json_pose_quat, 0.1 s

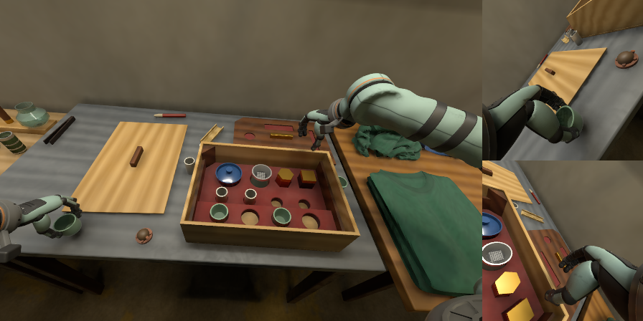R 520 -361 173, 0 -1 -100, 100 0 0, 46, tips 13 10 104, 18 69 105, 3 69 105. L 511 258 52, -1 -1 -100, -86 51 0, 38, tips 13 -14 105, 18 -63 106, 3 -65 105. Base. Head -19 35. Camera 192 -29 524, 63 -27 -73, -32 -95 7
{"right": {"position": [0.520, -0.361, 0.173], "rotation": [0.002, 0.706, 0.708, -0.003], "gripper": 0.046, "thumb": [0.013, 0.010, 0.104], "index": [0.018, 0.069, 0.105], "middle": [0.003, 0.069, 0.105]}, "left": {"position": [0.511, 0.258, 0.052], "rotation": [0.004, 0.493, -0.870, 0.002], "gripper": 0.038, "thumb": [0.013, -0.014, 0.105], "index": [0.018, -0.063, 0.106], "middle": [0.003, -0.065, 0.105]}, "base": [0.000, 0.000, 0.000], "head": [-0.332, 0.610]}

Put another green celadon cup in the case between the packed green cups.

{"right": {"position": [0.520, -0.362, 0.172], "rotation": [0.002, 0.706, 0.708, -0.002]}, "left": {"position": [0.501, 0.221, 0.076], "rotation": [0.005, 0.471, -0.882, 0.002], "gripper": 0.023, "thumb": [0.014, -0.028, 0.102], "index": [0.018, -0.054, 0.104], "middle": [0.003, -0.058, 0.104]}, "base": [0.000, 0.000, 0.001], "head": [-0.331, 0.610]}
